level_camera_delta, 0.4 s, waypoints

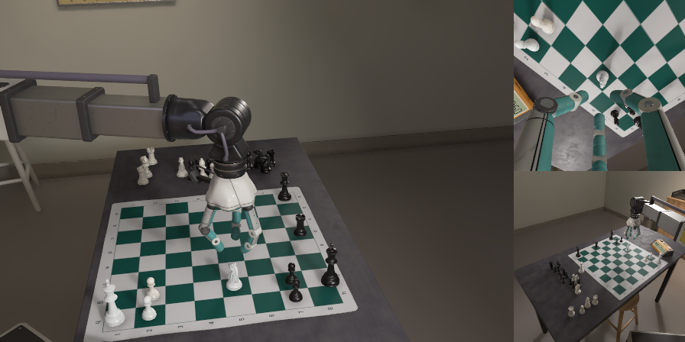R -58 571 848, -1 100 -1, 92 1 39, 38, tips 0 -27 147, 23 13 147, -23 13 147. Camera 690, -1 45 90, 100 2 0

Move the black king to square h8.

R665500517501493500501t500500500i500500500m500500500
